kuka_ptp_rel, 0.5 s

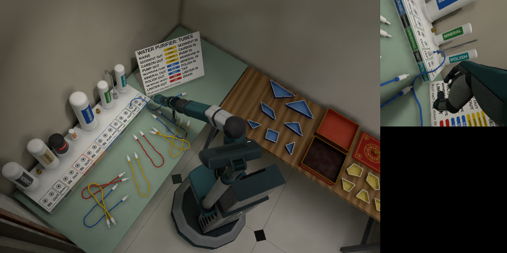R joints -23 8 122 -4 -35, 567 205 127, 46 -18 -87, 62 76 17, 15, tips 17 26 106, 17 68 107, 6 43 74. Torso joints 480. Base. Camera -260 534 1580, 38 -26 -89, -37 -92 11

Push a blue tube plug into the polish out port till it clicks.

PTP_REL {A1 8.53, A2 2.64, A3 -7.04, A4 11.20, A5 14.40}
GRIP(15.6)
